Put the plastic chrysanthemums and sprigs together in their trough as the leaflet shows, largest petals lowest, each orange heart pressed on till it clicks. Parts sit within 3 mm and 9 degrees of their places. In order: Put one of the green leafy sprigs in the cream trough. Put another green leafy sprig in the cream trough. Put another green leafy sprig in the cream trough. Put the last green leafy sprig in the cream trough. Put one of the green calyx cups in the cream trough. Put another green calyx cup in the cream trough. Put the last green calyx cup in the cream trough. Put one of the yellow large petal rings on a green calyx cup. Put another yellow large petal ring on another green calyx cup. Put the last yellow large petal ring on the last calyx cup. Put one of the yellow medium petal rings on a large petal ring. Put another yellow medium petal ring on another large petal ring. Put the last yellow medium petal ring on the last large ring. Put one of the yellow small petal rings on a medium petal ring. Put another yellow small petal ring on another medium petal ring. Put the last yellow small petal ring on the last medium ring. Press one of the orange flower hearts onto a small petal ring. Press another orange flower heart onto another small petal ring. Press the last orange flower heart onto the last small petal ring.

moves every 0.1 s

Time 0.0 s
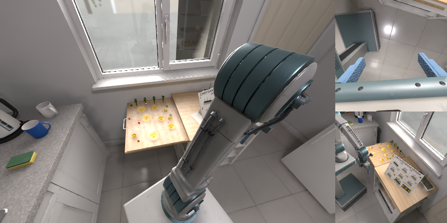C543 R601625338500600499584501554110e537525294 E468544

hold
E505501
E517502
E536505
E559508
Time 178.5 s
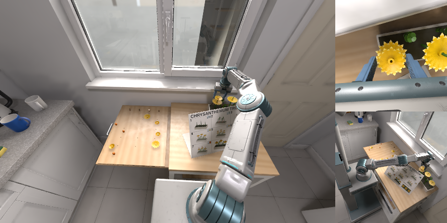C545 R602652437503599514598500479060e590585342 E503546

R500506500
R500506500
R500506500
R500505500
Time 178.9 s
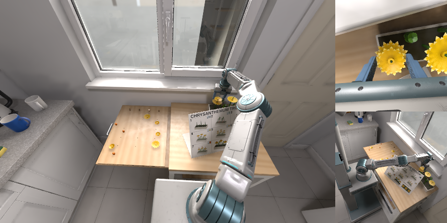C545 R602655437503599514598500479060e590585342 E503546

R500505500e504504499
R500506500
R500506500
R500506500
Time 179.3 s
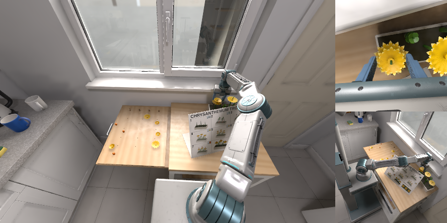C545 R602657437503599515598500478060e591587342 E503546

R500506500500500500511
hold
hold
hold
hold
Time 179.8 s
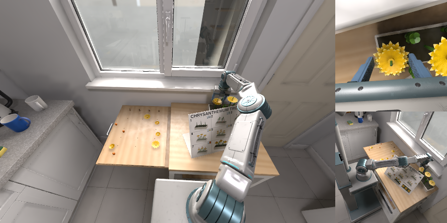C545 R602659437503599515598500478071e592587342 E503546

hold
hold
Re494495501
Re489491503
Re487490503
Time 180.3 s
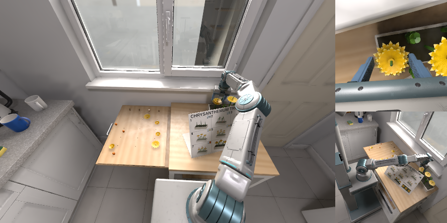C545 R602659437503599515598500479071e589585342 E503546

Re488490503
Re488492504
Re487492504
R501500499e489494503
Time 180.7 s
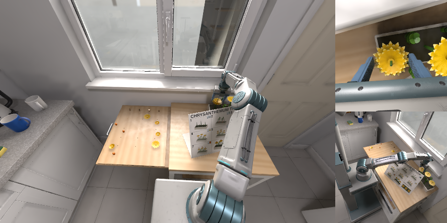C545 R602659437503599515598500479071e584582344 E503546

hold
hold
hold
R499491501
